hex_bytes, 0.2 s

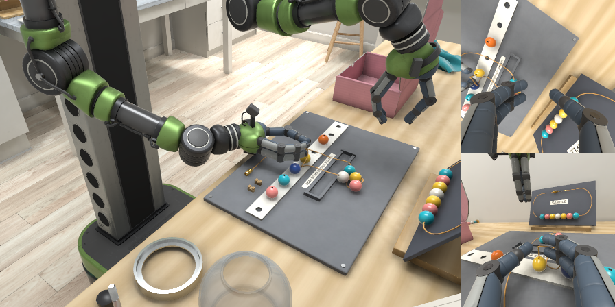R 156 472 683, 96 0 -29, -29 0 -96, 15, tips 0 -17 145, 12 15 146, -12 15 146. L 336 385 664, 0 100 0, 98 0 -20, 34, tips 0 26 146, 12 -24 146, -12 -25 147. Base. Camera 523, 0 59 81, 100 0 0

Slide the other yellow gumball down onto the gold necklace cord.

800800800800800800E3A8008008008008008008008008007EA79E81780280180EBB6800800800800800800800800800800800800
